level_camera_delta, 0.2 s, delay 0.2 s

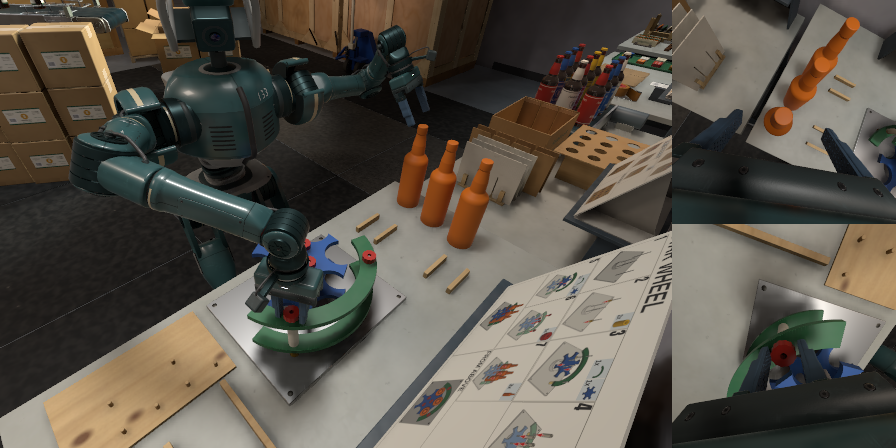R -65 576 402, -1 100 0, -96 -1 26, 38. L 252 421 983, 45 85 -27, -51 0 -86, 110. Base. Camera 724, 2 65 76, 100 -3 0

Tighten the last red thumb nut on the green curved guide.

R500500500500402500500 L500500500
